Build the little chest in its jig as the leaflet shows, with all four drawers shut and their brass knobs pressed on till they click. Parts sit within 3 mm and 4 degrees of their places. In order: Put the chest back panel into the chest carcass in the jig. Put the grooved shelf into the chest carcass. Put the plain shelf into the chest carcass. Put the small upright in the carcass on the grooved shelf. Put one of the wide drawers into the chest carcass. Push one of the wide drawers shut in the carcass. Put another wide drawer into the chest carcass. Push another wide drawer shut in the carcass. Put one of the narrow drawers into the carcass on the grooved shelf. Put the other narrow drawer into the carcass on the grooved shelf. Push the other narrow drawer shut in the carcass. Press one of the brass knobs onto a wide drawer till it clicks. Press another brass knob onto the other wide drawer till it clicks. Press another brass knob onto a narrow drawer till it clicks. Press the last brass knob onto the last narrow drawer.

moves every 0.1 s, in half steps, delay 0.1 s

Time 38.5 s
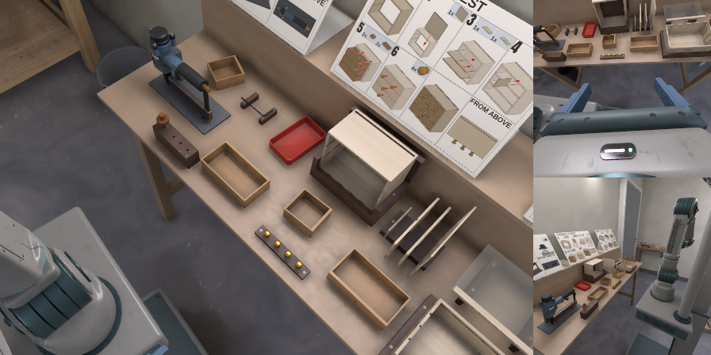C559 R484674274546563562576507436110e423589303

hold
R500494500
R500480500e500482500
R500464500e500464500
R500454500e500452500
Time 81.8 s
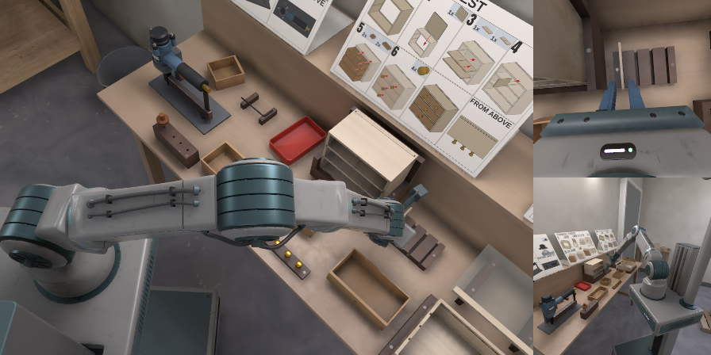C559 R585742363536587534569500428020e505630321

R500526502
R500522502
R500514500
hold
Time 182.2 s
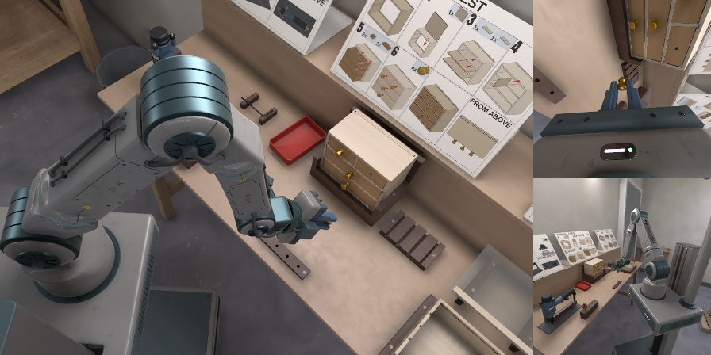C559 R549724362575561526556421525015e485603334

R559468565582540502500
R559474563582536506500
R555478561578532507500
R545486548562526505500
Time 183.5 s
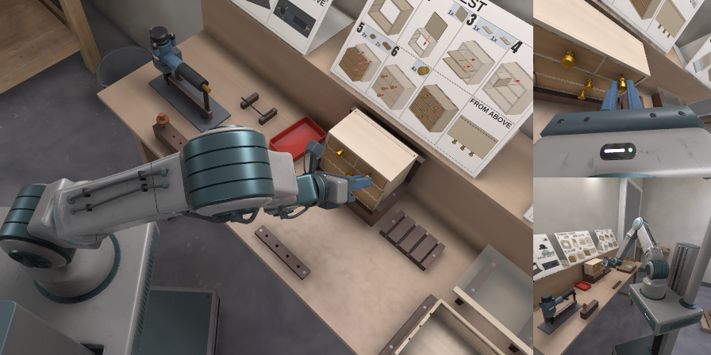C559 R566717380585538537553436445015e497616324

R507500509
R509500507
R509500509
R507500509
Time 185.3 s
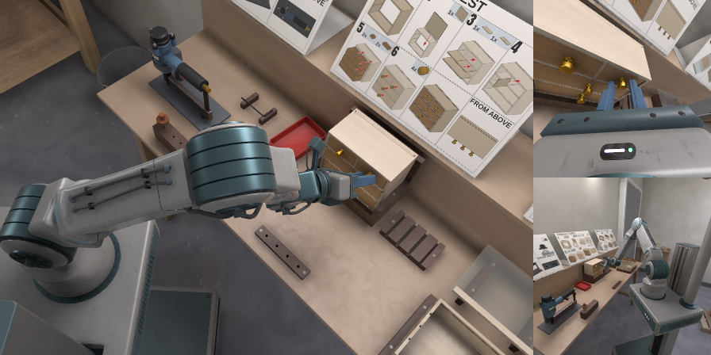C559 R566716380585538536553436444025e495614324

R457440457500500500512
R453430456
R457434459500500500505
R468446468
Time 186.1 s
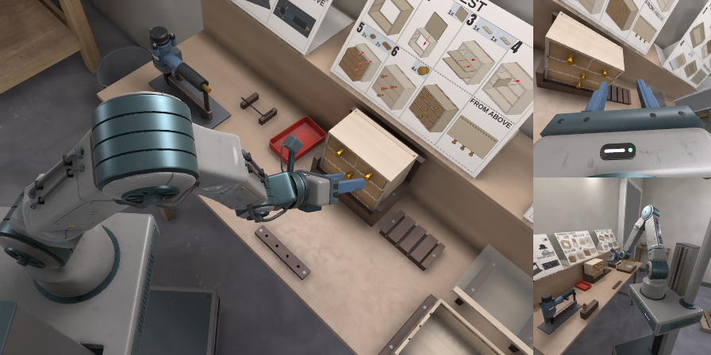C559 R553698368585538536553436444050e476597319

R500500500
hold
hold
hold
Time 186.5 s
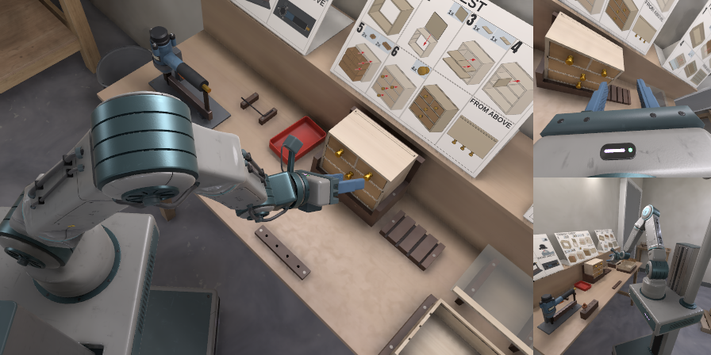C559 R553698368585538536553436444050e476597319

hold
hold
hold
hold
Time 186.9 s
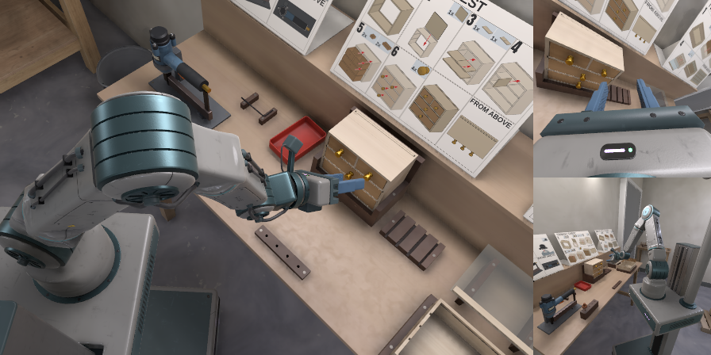C559 R553698368585538536553436444050e476597319

done
